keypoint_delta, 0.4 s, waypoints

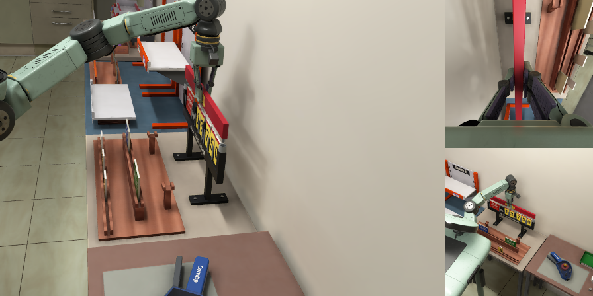R -11 456 1225, 0 100 0, -96 0 -27, 13. Base. Camera 1530, 4 45 89, 100 -9 0

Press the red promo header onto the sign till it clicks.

R500514500488500496513500503 B500500500
